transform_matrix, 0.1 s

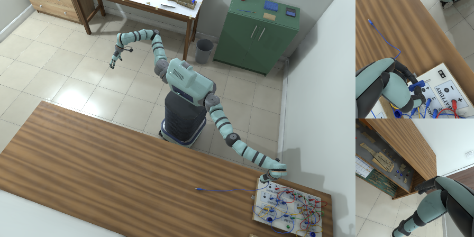R 244 -551 188, -1 -15 -99, 100 -1 -1, 81, tips 13 -10 103, 18 89 104, 3 90 105. L 358 784 155, -19 61 -77, -51 61 61, 2, tips 15 -27 90, 16 -45 91, 5 -38 53. Base. Camera 910 380 1384, -41 -21 -89, -57 82 7
right matrix: 0.009 1.000 -0.013 0.244 0.989 -0.011 -0.149 -0.551 -0.149 -0.011 -0.989 0.188; gripper: 0.081; thumb: 0.013 -0.010 0.103; index: 0.018 0.089 0.104; middle: 0.003 0.090 0.105
left matrix: -0.837 -0.513 -0.191 0.358 -0.511 0.609 0.607 0.784 -0.195 0.606 -0.771 0.155; gripper: 0.002; thumb: 0.015 -0.027 0.090; index: 0.016 -0.045 0.091; middle: 0.005 -0.038 0.053
base: 0.000 0.000 0.000

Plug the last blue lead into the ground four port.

right matrix: 0.009 1.000 -0.014 0.244 0.989 -0.011 -0.148 -0.551 -0.148 -0.012 -0.989 0.188
left matrix: -0.712 -0.689 -0.136 0.372 -0.589 0.480 0.650 0.803 -0.383 0.543 -0.747 0.152; gripper: 0.000; thumb: 0.016 -0.039 0.083; index: 0.019 -0.031 0.081; middle: 0.005 -0.038 0.052
